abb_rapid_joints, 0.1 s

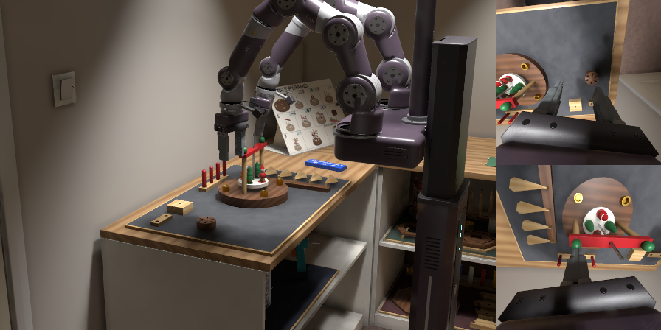R joints -10 20 38 87 2 26 -7, 485 -107 218, 17 5 -98, -26 96 0, 0. L joints 5 18 28 102 0 31 -20, 419 219 230, 0 0 -100, 26 97 0, 57. Torso joints 769. Base. Camera -409 1840 728, 42 -87 -28, -90 -43 0
T_ROB_R: MoveAbsJ [-10.5,19.5,38.0,86.7,2.0,25.8,-6.6], vmax, fine, tool0;
T_ROB_R: g_MoveTo 0.0;
T_ROB_L: MoveAbsJ [5.0,18.1,28.3,102.5,0.4,30.8,-20.4], vmax, fine, tool0;
T_ROB_L: g_MoveTo 56.9;
Set_torso [769.4];
Set_base [0.0,0.0,0.0];

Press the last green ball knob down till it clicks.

T_ROB_R: MoveAbsJ [-10.4,20.1,38.2,86.5,2.1,25.2,-6.7], vmax, fine, tool0;
Set_base [0.1,0.1,0.0];
